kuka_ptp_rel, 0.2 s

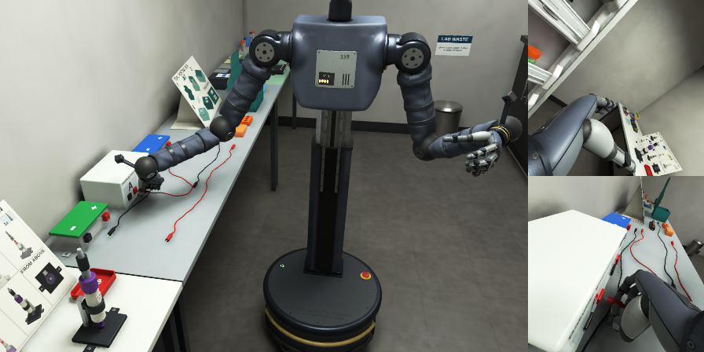R joints 1 28 34 66 -16 -101 147, 218 -675 25, 0 -37 -93, -100 1 0, 1, tips 18 35 106, 19 56 108, 6 45 63, -11 43 56, -22 42 50. L joints -3 15 45 119 93 -76 36, 436 327 397, 30 -95 -6, -95 -30 -2, 96, tips 15 12 123, 21 -106 124, 4 -106 125, -13 -107 122, -28 -104 102. Torso joints 818. Base. Camera 1480 43 885, -85 -17 -50, -19 98 -2

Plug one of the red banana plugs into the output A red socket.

R: PTP_REL {A1 0.24, A2 0.26, A3 0.02, A4 -0.59, A5 0.03, A6 0.30, A7 -0.09}
R: GRIP(0.1)
R: SET_thumb({thumb_x 0.8, thumb_y 5.6, thumb_z -5.6})
R: SET_index({index_x 1.1, index_y -5.0, index_z -5.5})
L: PTP_REL {A1 -0.02, A2 -0.01, A3 0.00, A4 0.05, A5 -0.01, A6 0.01, A7 0.02}
